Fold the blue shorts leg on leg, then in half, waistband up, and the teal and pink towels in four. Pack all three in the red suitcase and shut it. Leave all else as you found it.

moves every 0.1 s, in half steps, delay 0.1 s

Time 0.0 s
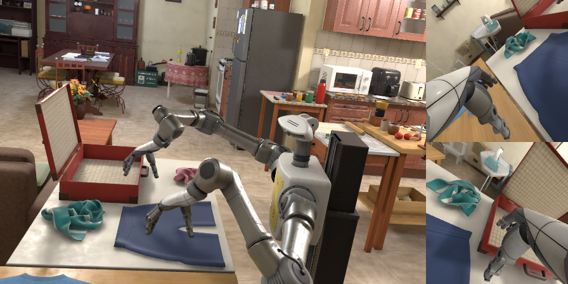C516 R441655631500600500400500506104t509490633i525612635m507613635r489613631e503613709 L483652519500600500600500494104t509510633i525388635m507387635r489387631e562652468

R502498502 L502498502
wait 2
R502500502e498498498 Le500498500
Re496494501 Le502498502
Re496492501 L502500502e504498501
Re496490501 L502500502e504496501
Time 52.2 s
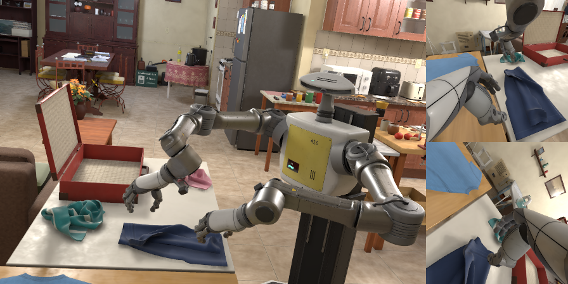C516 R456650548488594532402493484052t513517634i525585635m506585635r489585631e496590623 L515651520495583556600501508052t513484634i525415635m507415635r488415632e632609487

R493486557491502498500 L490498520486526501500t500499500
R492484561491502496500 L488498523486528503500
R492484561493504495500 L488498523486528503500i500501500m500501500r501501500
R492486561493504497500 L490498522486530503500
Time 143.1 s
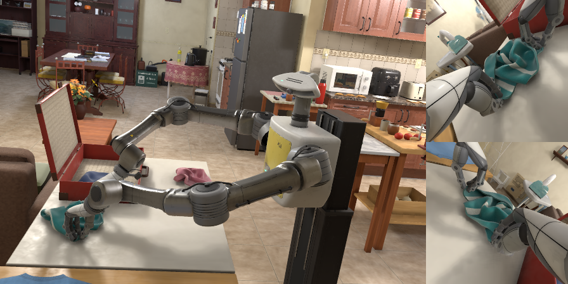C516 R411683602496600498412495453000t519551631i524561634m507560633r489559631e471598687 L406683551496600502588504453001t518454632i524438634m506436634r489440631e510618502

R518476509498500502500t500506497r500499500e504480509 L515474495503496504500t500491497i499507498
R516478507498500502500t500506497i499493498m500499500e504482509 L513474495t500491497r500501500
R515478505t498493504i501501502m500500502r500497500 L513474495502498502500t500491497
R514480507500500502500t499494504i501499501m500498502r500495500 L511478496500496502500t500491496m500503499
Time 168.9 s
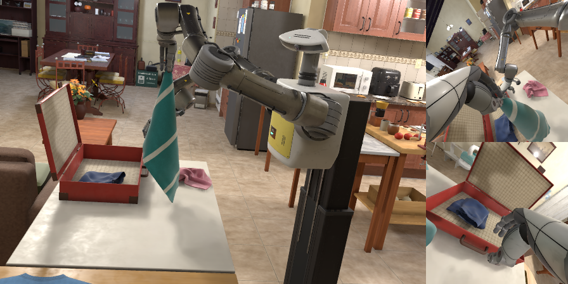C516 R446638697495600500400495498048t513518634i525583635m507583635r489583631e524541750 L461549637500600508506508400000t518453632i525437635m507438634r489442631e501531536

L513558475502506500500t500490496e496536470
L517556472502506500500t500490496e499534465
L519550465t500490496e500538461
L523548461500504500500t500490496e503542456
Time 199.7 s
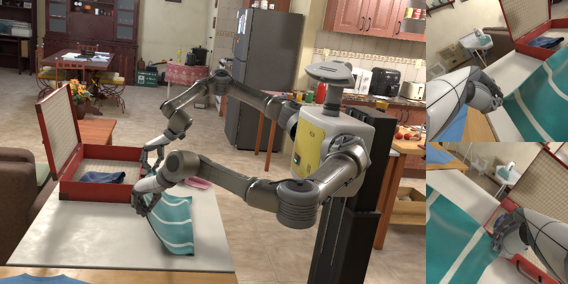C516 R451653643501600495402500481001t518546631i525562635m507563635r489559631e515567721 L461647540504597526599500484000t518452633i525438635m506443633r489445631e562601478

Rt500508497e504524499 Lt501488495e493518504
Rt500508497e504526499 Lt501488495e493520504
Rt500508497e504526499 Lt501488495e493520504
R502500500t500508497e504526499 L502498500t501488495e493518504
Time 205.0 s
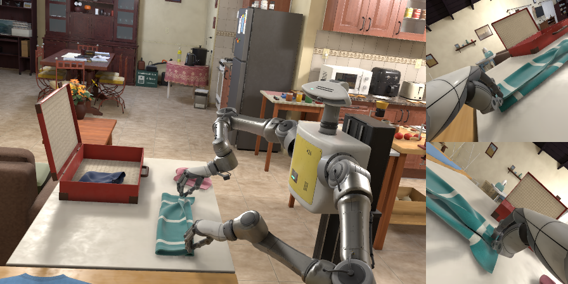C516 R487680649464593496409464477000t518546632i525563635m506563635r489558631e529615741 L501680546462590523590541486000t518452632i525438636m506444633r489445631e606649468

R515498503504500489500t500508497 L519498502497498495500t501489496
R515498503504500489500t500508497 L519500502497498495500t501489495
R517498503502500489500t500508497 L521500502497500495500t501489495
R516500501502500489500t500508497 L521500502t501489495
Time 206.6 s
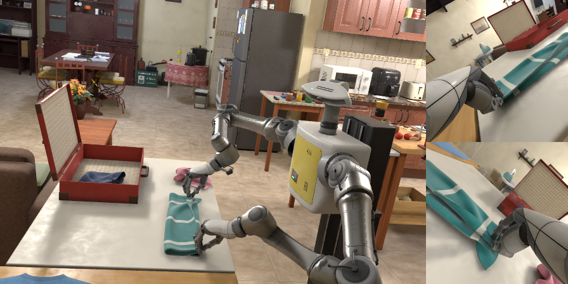C516 R494679650480598500405481476000t518546632i525562636m506562635r489557631e528610740 L509679546469593518593534486000t518452632i525438636m506444633r489445631e607645466

R496476499t501511496m500495498 L492468500499500496500t501489495
R494474499t501512496i498490496r500499500 L489464498499500494500t501489495
R494474499500500498500t501512496 L490462500499500494500t501489495
R491474498501500496500t501512496 L490462500499500496500t501489495
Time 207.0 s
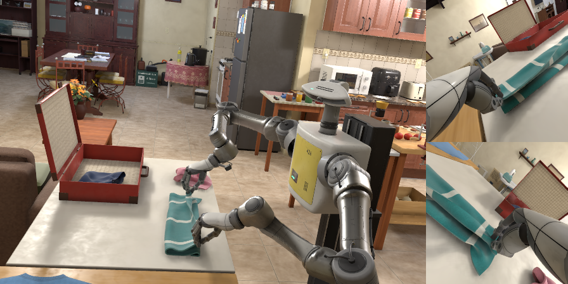C516 R492675649482598501404482476000t518546633i525562636m506561635r489556631e528607740 L507673546473594518594530486000t518452632i525438636m506444633r489445631e602639465

R491472498t501512495m500494497 L490464500499500496500t501489495e473460495
R489472498500500498500t501512495i499489496 L487464498499500494500t501489495e471458496
R489474498500500498500t501512495 L488462500499500494500t501489496
R487474498502500498500t501512496m500494498 L488464500499500494500t501489496
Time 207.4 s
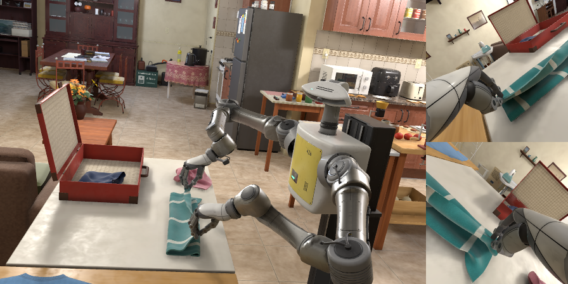C516 R490670649484599501404484476000t518546633i525562636m506561635r489556631e528604740 L505666546476595517595527486000t518452632i525438636m506444633r489445631e597631464

R487474498502500498500t501512496 L485464499499500494500t501489496
R485474499499500496500t501512495 L485464499499500494500t501489495
R485476499t501512495r500499500 L488466500499500494500t501489495
R498484500t501512495i498489496 L500480500t501489495
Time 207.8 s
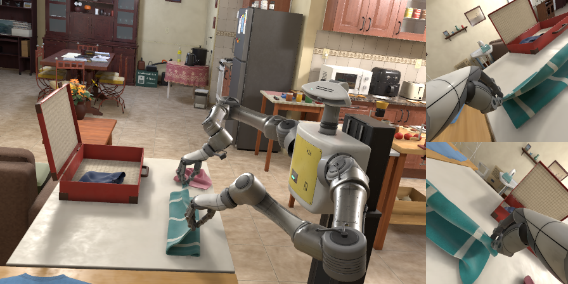C516 R487664648486599502404487476000t518546633i525561636m507561636r489556631e528601740 L501658546481597517596522485000t518452632i525438636m506444633r489445631e592624464

R513500502502500500500t501512495 L516498501t501489495
R521510502t501512495 L527512503500500500500t501489496
R525512501t501513495 L529518502t501489496
R521512504t501513495 L525518503t501489496
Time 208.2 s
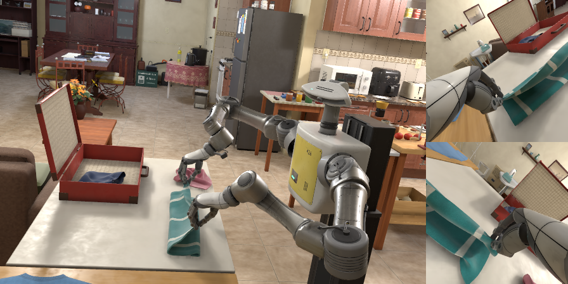C516 R489665649487599502404488476000t518545633i525561636m507561636r489555631e528600740 L504658546482597516597521485000t518452632i525438636m506444633r489445631e592623463

R515510503t501513495 L521514504t501489495e511498496
R513508502t501513495 L514510509t501489495e493432493
R513510502t501513495 L517512503t501489495e490376492
R515514503t501513495 L522518498t501489495e495382495
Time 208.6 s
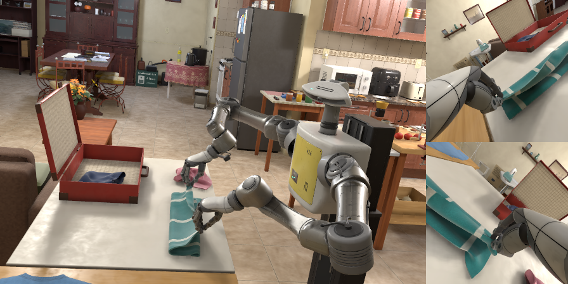C516 R492667649487599502404488476000t518545633i525561636m507561636r489555631e528601740 L508661547482597516597521485000t518452632i525438636m506444633r489445631e594618462

R517518503t501513495 L526524497t501489496e496424503
R515520503t501513495 L524526499t501489496e496466503
R513522503t501513495 L522530500t501489496e500498500
R511522502t501513495 L518532500t501489495e502516498
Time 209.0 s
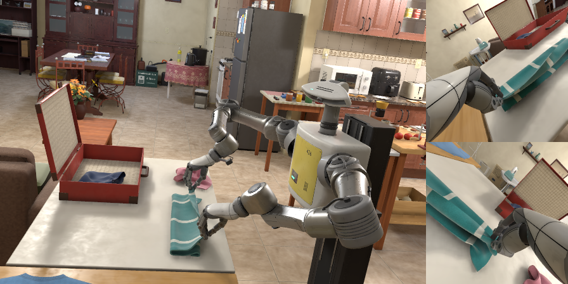C516 R495671650487599502404488476000t518545633i525561636m507561636r489555631e528604740 L513667547481597516597521485000t518452633i525438636m506444633r489445631e593601462

R511524502t501513495 L516532501t501489495e500520500
R509524502t501513495 L515532501t501489495
R508522500t501513495 L513532503t501489495
R506518501t501513495 L509530502498500498500t501489495
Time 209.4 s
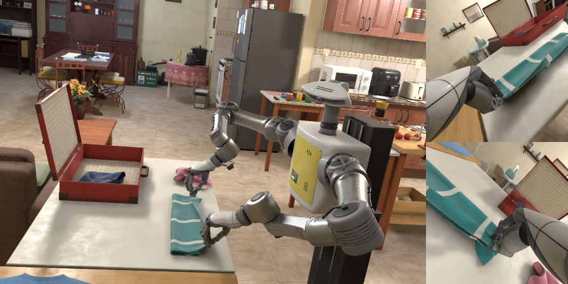C516 R497677650487599502404488476000t518545633i525561636m507561636r489555631e528607740 L516675547482597516597521485000t518452632i525438636m506444633r489445631e594605462

R504516501t501513495 L506524501496498501500t501489496
R504512501t501513495 L504518501496498501500t501489496
R504508501t501513495 L504512501496500501500t501489496
Rt501513495 Lt501489495
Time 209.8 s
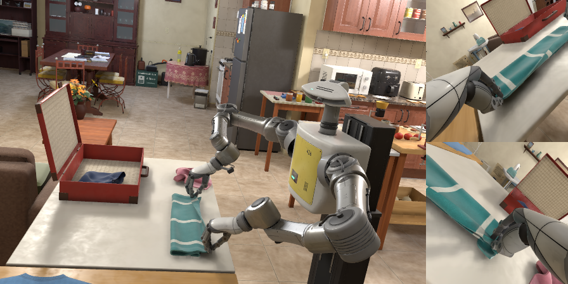C516 R497680650487599502404488476000t518545633i525561636m507561636r489555631e528610740 L517679547481597514597521486000t518452632i525438636m506444633r489445631e593610462

Rt501513495 Lt501489495
Rt501513495 Lt501489495
Rt501513495 Lt501489495
Rt501511496 Lt501489496
Rt500508497i498492497m500495498 Lt501489496
Rt500507498 Lt501489496
R502500500t500504499i499494498m500497498r500502500 Lt500494498i499508498m500499501r500498500
R502500500500500498500t499498500i500499499m499500499r500506500 Lt499503501i500504499m500496502r500495500
R504500501t499493501i500502499m500503499r500509500 Lt498510502i500499500m500493502r500492500
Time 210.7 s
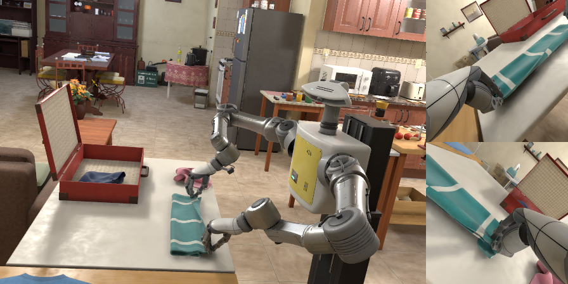C516 R497680650487599502404488476000t518545633i525561636m507561636r489555631e528610740 L517680547481597513597521485000t518452633i525438636m506444633r489444631e593611462

Ri500501500m500501500r500506500 L502498502500500498500t498508501i500501499m500496501r500496500
R504500501502500498500t499492501i500505500m500504500r500506500 Lt498511501i499497500m500493501r500495500
R506500501501500496500t499496500i500503500m500502500 Lt499503500i499499500m500497501r500499500
R506498501501500496500t499496500i500504500m500504500r500505500 L502498500500500498500t499504500i499496500m500494501r500496500
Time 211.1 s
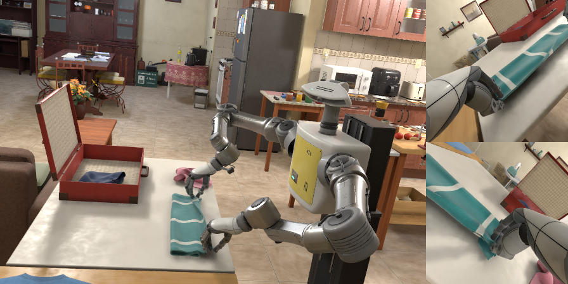C516 R498681650488599503403489476009t516538634i525563635m507563635r489563631e528610740 L517680547482598513597520485008t517461634i525437635m506438635r489438631e592610462

R506498501501500496500t500499500i500502500m500502500r500502500 Lt500501500r500498500
R506500501501500496500t499497500i500503500m500504500r500503500 L504498499500500498500t499504500i500495499m500493500r500495500
R508500500501498494500m500502500 L504498499499500496500t500501500i500498499m500496500r500498500
R512498500501498494500t499497500i500503500m500503500r500503500 L504494497499500496500t499504500i500495499m500494500r500496500
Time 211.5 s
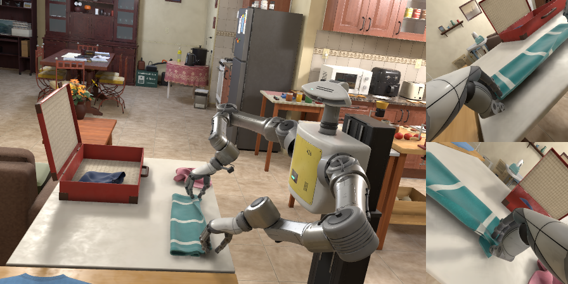C516 R499681650492600504403493476017t516534634i525567635m507567635r489568631e527610740 L517680547484598513597518485017t516465634i524432636m506432636r489434631e592610462

R515498501502500491500 L503492495499502496500t500502500i500497500
R519500502503500487500t500498500i500503500m500503500r500503500 L506488491499506494500t499505500i500495500m500493500r500495500
R523500501503500485500t500498500 L506484489498510492500m500496500r500497500
R523498503503500485500t500498500m500502500r500502500 L505480487498512492500t499505500i500496500m500495500r500495500
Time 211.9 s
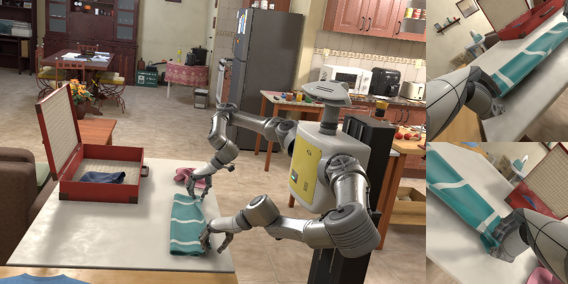C516 R502681650499600505403500475023t515531634i525571635m507570635r489571631e527609739 L518679546488598512597514483026t515469634i525427635m506426635r489429631e593606462

R523498503503500487500t500497500i500502500m500502500r500502500 L503478487499512494500r500497500
R519500502504500489500 L502476487497512496500t499503500i500497500m500496500r500496500
R516500501504500489500i500502500 L497474486497512496500t500503500m501497500
R515498501502500489500m500501500r500501500 L495476487497514496500m501497500r500498500
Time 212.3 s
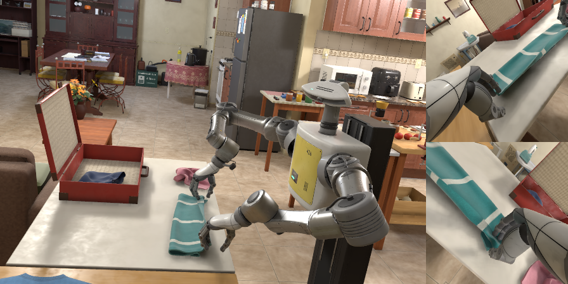C516 R507681651508599508404510475029t515528634i525574635m507573635r489574631e527608739 L519675543493599512596510474036t515473634i525421635m506422635r489424631e596598462

R513498502500500492500t500499500 L494476489497514496500t500503500i499500500m501497500r500498500
R513498502501500494500i499500500 L492474491496514499500i499501500m500498500
R511496502503500495500m500501500 L490474492496512499500
R509496502501500496500 L490476492496512499500i500503500m500501500r500499500
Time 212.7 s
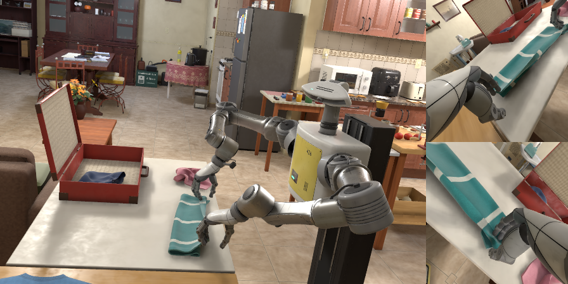C516 R510681651514599509404516476031t515527634i525575635m507574635r489574631e526607739 L517670540496599510593507464042t514476634i525419635m507419635r489422631e597591462

R506496501501500496500 L488476492496512499500m500502500
Ri500499500 L489478494496512501500m500502500e491470508
R502498502 L491482496498510500500m500502500
R502498502i500498501 L493488497498506500500
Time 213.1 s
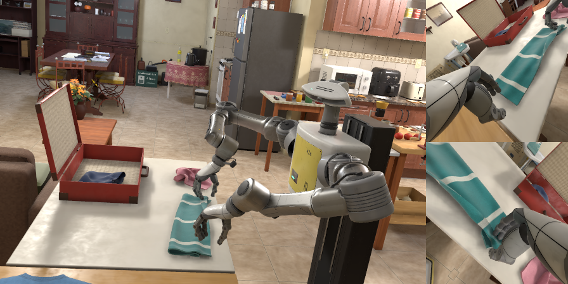C516 R511680651517598510405519476032t515527634i524575635m507575635r489575631e526607738 L515665539498600508589506455040t514477634i525421635m507420635r489421631e597585464

L498492498498504500500
L500494500
hold
Ri500499499
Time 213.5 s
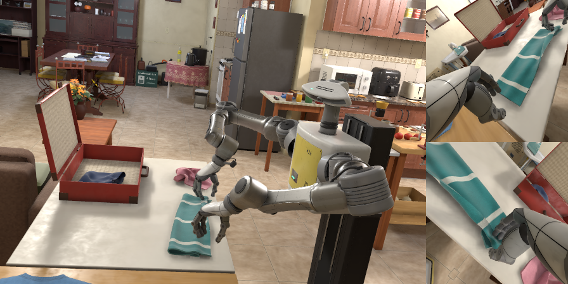C516 R511680651517598510405519476031t515527634i524574636m507575635r489575631e526607738 L513663538498600507588505452039t514477634i525422635m507422635r489421631e596582464

hold
R502494500t500499500i501501499m500501500r500501500
R500482502
R498468502498500500500t500498500i500503500m500502500r500502500
R497454505496502503500t500498500r500502500 L502498500
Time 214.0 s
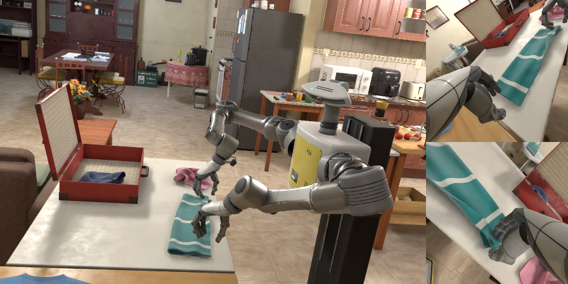C516 R511678652517598510405519476032t515526634i525574635m507576635r489575631e526606739 L513663538498600507588505452039t514477634i525422635m507422635r489421631e596583464

R491446508496502503500t500498500i500503500m500502500r500502500
R486444513496500503500t500498500i500502500r500502500
R481448518495500505500t500498500i500502500m500502500r500502500
R475452526495502505500t500498500i500502500r500502500
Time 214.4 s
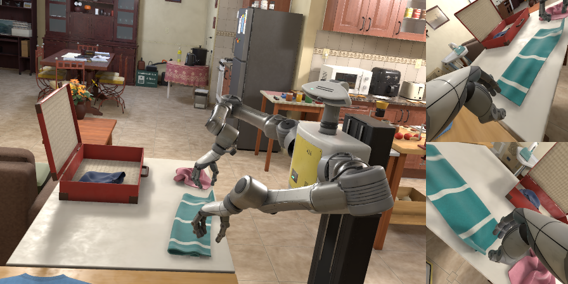C516 R508666653515599507404516476037t514524634i525578635m507578635r489578631e530599742 L513663538498600507588505452039t514477634i525422635m507422635r489421631e596582464

R472458532497504505500t500498500m500502500r500502500
R469464537497504505500
R467468539497504507500t500498500i500501500r500502500
R468472541497504507500m500501500r500501500
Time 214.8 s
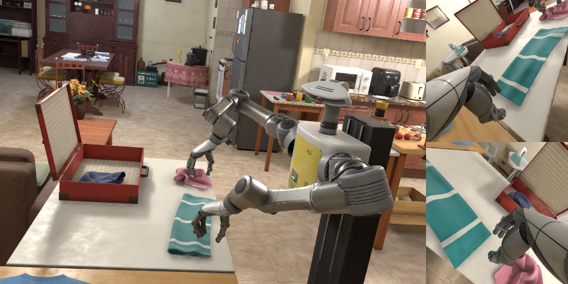C516 R501658660511599504403512478041t514522634i525579635m507580635r489580631e539592748 L513663538498600507588505452039t514477634i525422635m507422635r489421631e596582464

R468478541497502507500
R469484539497502507500
R474488532497504505500i500501500
R481492524
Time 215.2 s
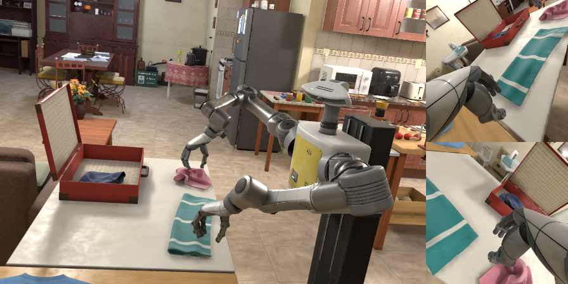C516 R494654669507600502402507480043t514521634i525580635m507581635r489581631e548588752 L513663538498600507588505452039t514477634i525422635m507422635r489421631e596582464

R487494517498502502500
R496496509
R500498502500500502500
hold
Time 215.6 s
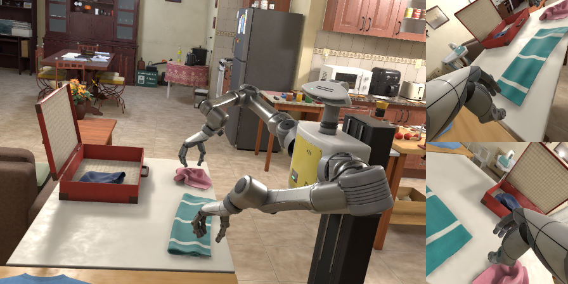C516 R491653672505600501402505481044t514521634i525581635m507581635r489581631e552586754 L513663538498600507588505452039t514477634i525422635m507422635r489421631e596582464

hold
R498494511 L493496514500508500500
R493490524 L484492532498516500500
R485486538500502500500 L473486548496524503500
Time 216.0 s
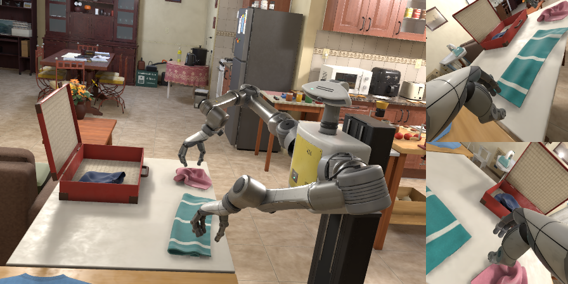C516 R491652673505600501402505481044t514521634i525581635m507581635r489581631e552586754 L512663540498600507586505449039t514477634i525422635m507422635r489421631e595582465

R483484546500502502500 L468484562496530503500
R481480549500502502500 L465484568496532503500e419466543
R481480549498502502500 L468484572496532503500e420462549
R479482549498504502500 L472486575496532503500
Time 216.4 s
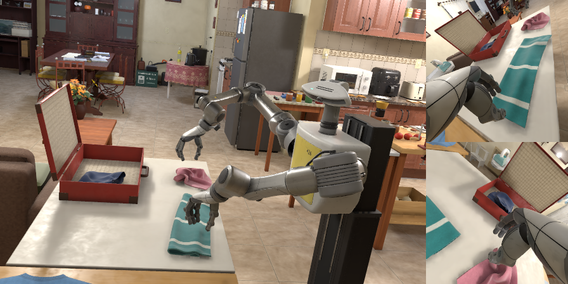C516 R486649683504600501402505482044t514521634i525581635m507581635r489581631e559583756 L505660553498600504572505431039t514477634i525422635m507422635r489421631e581577471

R481482547 L478488580498532500500
R482482542500502502500 L482492583498532500500
R482484540500502502500 L489496584498532500500
R481486539500504502500 L495498587498530500500
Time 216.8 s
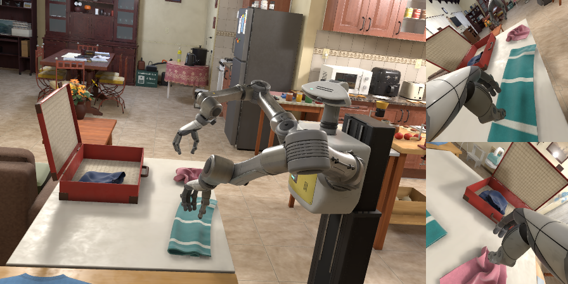C516 R482646693503600501401503484044t514521634i525581635m507581635r489581631e565580757 L500658571498600503554503416039t514477634i525422635m507422635r489421631e564570484

R483486536 L497498586498528500500e437482570
R486486531500504502500 L499500586498526500500e441488571
R486486531501504504500 L501500586498524500500e444502567
R486486529499504504500 L503502585498524500500e448510564
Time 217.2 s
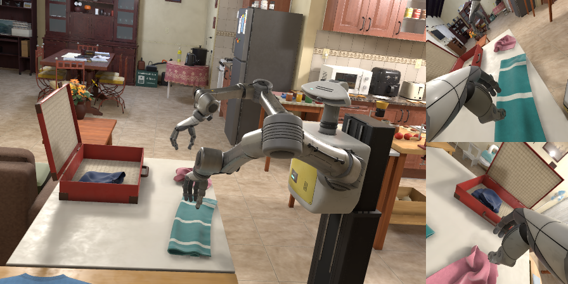C516 R478643700502600501401503486044t514521634i525581635m507581635r489581631e568578758 L499659590499600501535501406039t514477634i525422635m507422635r489421631e551565499

R487488527 L504502587500524500500e449516561
R489490525500502502500 L504504587500522500500
R488492523500502502500 L503504585500520500500
R488492521500502502500 L503506583500520500500
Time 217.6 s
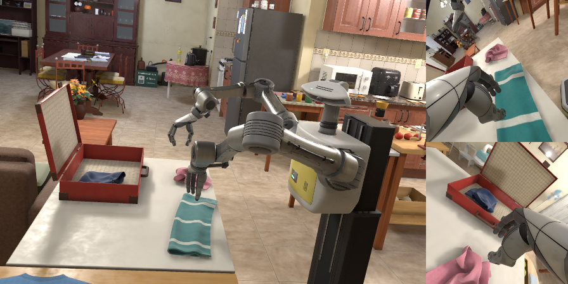C516 R474641706501600500401501488044t514521634i525581635m507581635r489581631e570577758 L499660609500600500518500402039t514477634i525422635m507422635r489421631e540568513

R490494520500502502500 L503506585500520502500e460532565
R491496518 L503512585500518502500e462532573
R491498518 L503520583500516500500e465538570
R491496516 L502532577500514500500e467548568
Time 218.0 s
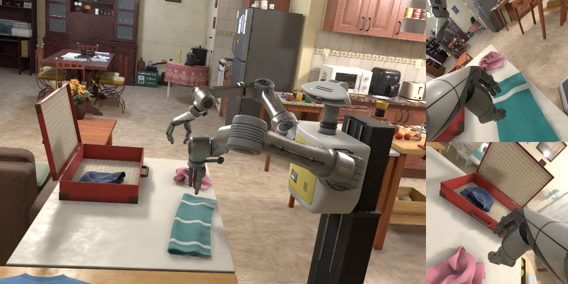C516 R472641711500600500401500489044t514521634i525581635m507581635r489581631e571577758 L499662627500600499504499400039t514477634i525422635m507422635r489421631e531575527

R492496512 L500540571502514502500e471552567
R495498507 L502540561502510502500
R497498507 L502534551502508502500
R499496504 L503526536502506502500
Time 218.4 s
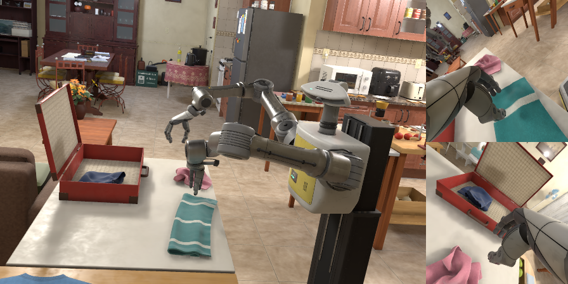C516 R469641714500600500401500489044t514521634i525581635m507581635r489581631e570578758 L499671642500600499495499400039t514477634i525422635m507422635r489421631e525584541

L503520524500504502500
L502510512
L503502504
hold
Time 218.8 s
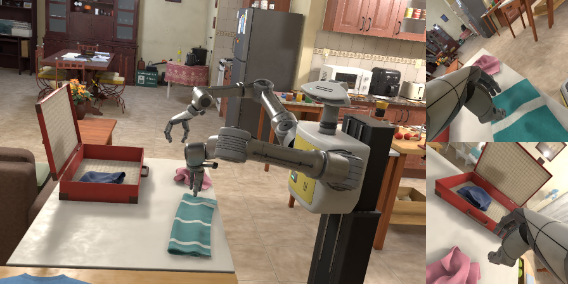C516 R469641715500600500401500489044t514521634i525581635m507581635r489581631e570578758 L499674647500600499492499400039t514477634i525422635m507422635r489421631e524589547

hold
R502498500
hold
L504498497
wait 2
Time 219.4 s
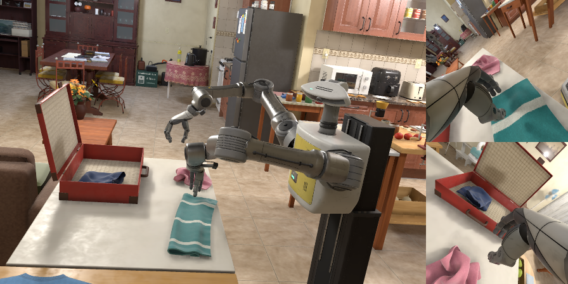C516 R469641715500600500401500489044t514521634i525581635m507581635r489581631e570578758 L499674647500600500492500400039t514477634i525422635m507422635r489421631e524589547

hold
L504506499
L504516499502500500500
L502526498
L502532498502500500500
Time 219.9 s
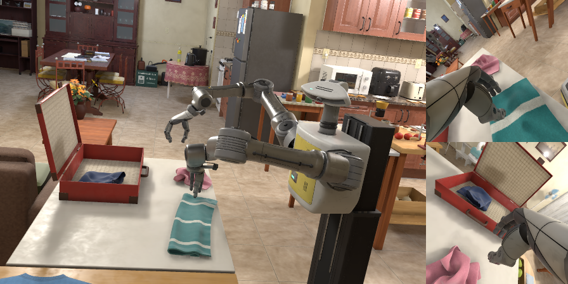C516 R469641715500600500401500489044t514521634i525581635m507581635r489581631e570578758 L499676647500600500492500400039t514477634i525422635m507422635r489421631e523590547

L502532498e497522507
L504526497502500502500
L504518499
L504514499
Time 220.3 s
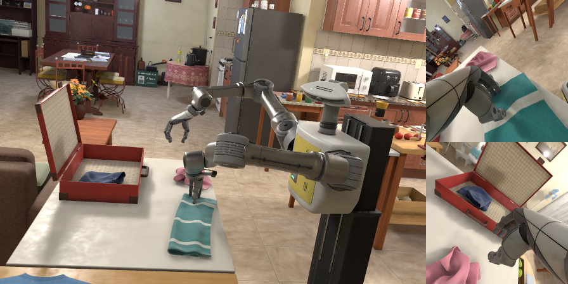C516 R469641715500600500401500489044t514521634i525581635m507581635r489581631e570578758 L499683647500600501492501400039t514477634i525422635m507422635r489421631e523594547

hold
Li500499500
Lm499499501
hold
Lm499498501
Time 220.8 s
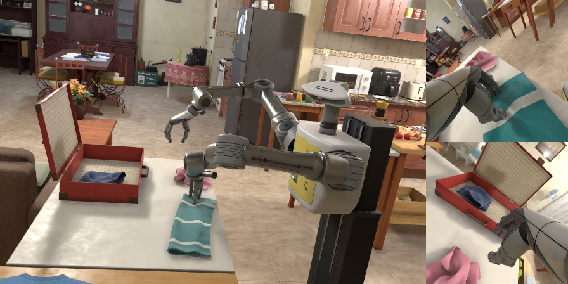C516 R469641715500600500401500489044t514521634i525581635m507581635r489581631e570578758 L499684647499600502492502400039t514478634i525422635m506422635r489421631e523595547

Lm500498501
Lt500498500i500500501m500501501r500502500
L503510495t500495499i500501500r500505500
Lt501488498i500505499m500502499r500506500
L503510493t502482496i499509498m500505498
L503508493t501484497
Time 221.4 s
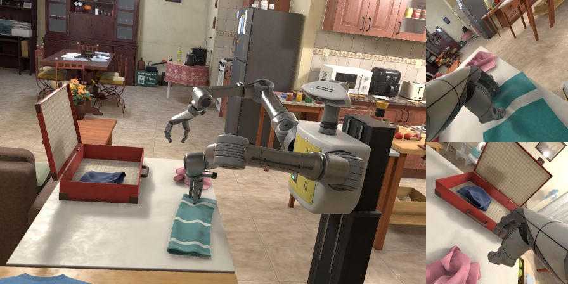C516 R469641715500600500401500489044t514521634i525581635m507581635r489581631e570578758 L499684647499600502492502400032t515472633i525424635m506424635r489426631e523595547

L503508493t500489497i499507499m500504500r500502500
L503506493t499493498i500505499m500503500r500503500
L502506491t499495499i500505500m500503501r500503500
Lt499495499m500503500r500503500
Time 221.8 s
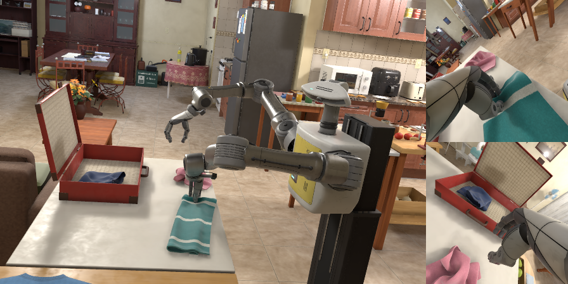C516 R469641715500600500401500489044t514521634i525581635m507581635r489581631e570578758 L499684646499600502492502400013t517459631i524431634m506429633r489429631e523595546

L503506493t499495499i500505499r500503500
L502506491t499495499i500506499m500503500r500503500
L502506491t499495499m500503500
L502506491t499495499m500503500r500502500
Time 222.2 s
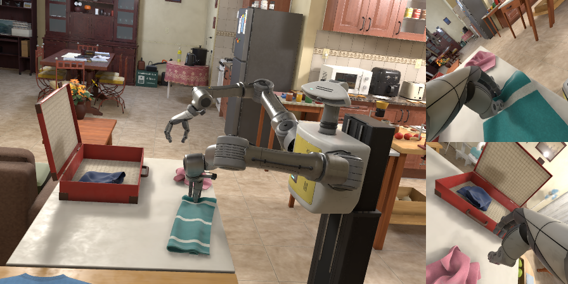C516 R469641715500600500401500489044t514521634i525581635m507581635r489581631e570578758 L499684646499600502492502400010t517458631i524433634m506431634r489432631e523596546

L502506491t500494499i499506499m500504500r500503500
L502506491t500493498
L502506491t500493497i499507498m500504499r500503500
Lt500492497i500507498m500504499
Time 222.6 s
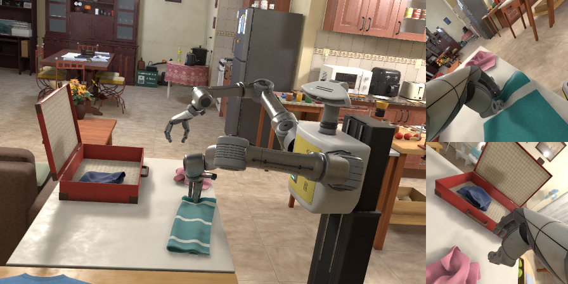C516 R469641715500600500401500489044t514521634i525581635m507581635r489581631e570578758 L499684645499600502492502400008t517458632i524434635m506433634r489435631e523596545

L502506491t500492497m500504499r500502500
L502506491t500492497
Lt500492497
L503506493t500492497
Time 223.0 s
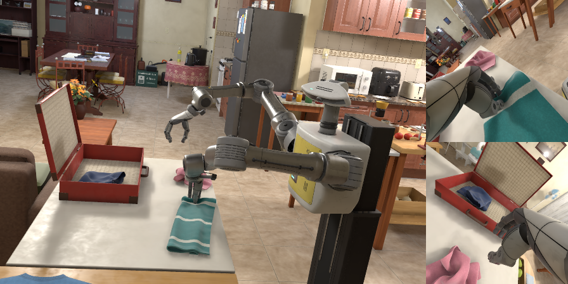C516 R469641715500600500401500489044t514521634i525581635m507581635r489581631e570578758 L499684644499600502492502400008t517458631i525434634m506433634r489436632e523596544

Lt500492497
Lt500492497i499507498
Lt500492497
Lt500492497
Lt500492497
Lt500492497
Lt500492497
Lt500492497
Lt500492497
Lt500492497
L503504495t500492497
L504492491t500492497
L503478487500500500500t500492497
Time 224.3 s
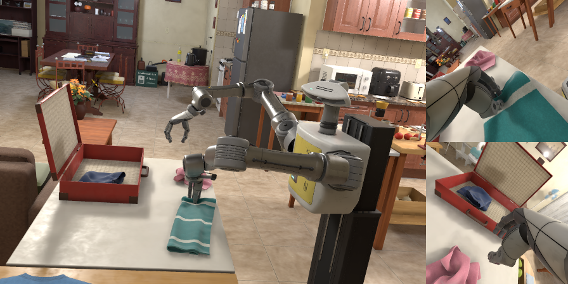C516 R469641715500600500401500489044t514521634i525581635m507581635r489581631e570578758 L499684644499600502492502400007t517458632i525435634m506434634r489436632e523596544

L502460481504500499500t500491497m500504499
L501446477t500491497r500501500e508480468
L503442473504500499500t500491497e509478465
L502442471504500499500t500491497e511480463
